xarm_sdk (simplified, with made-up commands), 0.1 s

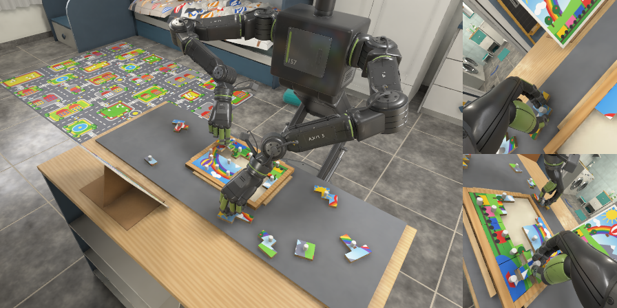R 427 -92 64, 2 1 -100, 83 56 2, 5, tips 16 36 124, 24 57 126, 6 56 126, -10 40 64, -21 39 58. L 626 109 35, 0 0 -100, -95 30 0, 18, tips 15 -30 125, 24 -63 126, 7 -64 125, -9 -40 66, -21 -39 60. Base. Camera 1093 455 732, -60 -47 -65, -63 78 3
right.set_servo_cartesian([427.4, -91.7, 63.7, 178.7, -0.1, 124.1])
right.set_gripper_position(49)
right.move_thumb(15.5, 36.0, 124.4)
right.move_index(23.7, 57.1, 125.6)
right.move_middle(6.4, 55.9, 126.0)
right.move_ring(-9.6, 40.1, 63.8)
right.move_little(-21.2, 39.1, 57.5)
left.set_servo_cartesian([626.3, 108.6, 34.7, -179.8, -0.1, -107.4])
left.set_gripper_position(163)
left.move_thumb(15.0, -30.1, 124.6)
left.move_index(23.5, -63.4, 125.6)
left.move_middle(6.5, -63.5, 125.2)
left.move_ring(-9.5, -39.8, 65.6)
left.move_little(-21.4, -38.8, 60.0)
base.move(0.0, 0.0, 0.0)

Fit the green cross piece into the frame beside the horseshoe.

right.set_servo_cartesian([427.6, -92.5, 53.8, 178.1, -0.2, 124.0])
right.set_gripper_position(0)
right.move_thumb(15.3, 39.4, 123.7)
right.move_index(23.6, 56.4, 125.4)
right.move_middle(6.3, 53.5, 125.1)
right.move_ring(-9.7, 40.2, 64.2)
right.move_little(-21.0, 39.1, 57.4)
left.set_servo_cartesian([626.2, 108.6, 34.7, -179.8, -0.1, -107.4])
left.set_gripper_position(157)
left.move_thumb(15.0, -30.2, 124.6)
left.move_index(23.5, -63.3, 125.6)
left.move_middle(6.6, -63.5, 125.2)
left.move_little(-20.9, -38.9, 60.4)
base.move(0.1, 0.0, 0.0)
